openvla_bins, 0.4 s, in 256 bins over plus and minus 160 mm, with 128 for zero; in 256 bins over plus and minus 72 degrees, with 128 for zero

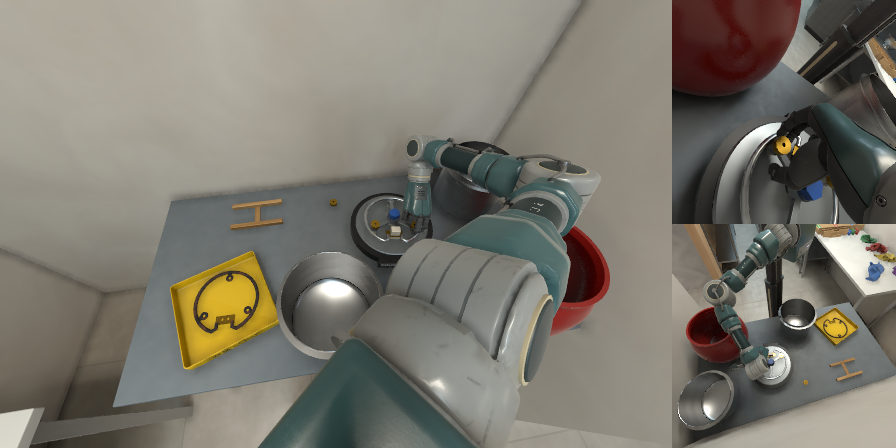R 243 -7 767, -1 56 83, -2 83 -56, 38, tips 15 21 124, 24 75 126, 6 74 126, -10 40 66, -22 39 60. Base. Head -48 56. Camera 734, 0 -56 -83

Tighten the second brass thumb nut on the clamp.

127 132 125 128 128 128 93 128 128 128 128 127 127 128 128 128 128 128 128 128 128 128 128 128 128 128 128
